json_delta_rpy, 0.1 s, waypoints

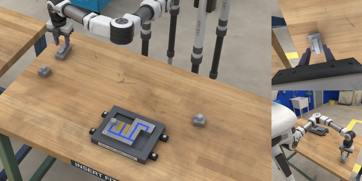R 581 -310 67, 0 1 -100, -26 96 1, 42. Base. Camera 1675 896 1452, -56 -40 -73, -59 81 1

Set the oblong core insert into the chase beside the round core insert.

{"arm": {"position": {"x": 0.7, "y": -0.4, "z": -26.7}, "rotation": {"roll": 0.1, "pitch": 0.5, "yaw": -0.2}}, "base": {"forward": 0.6, "left": -0.5, "turn_left": 0.0}}
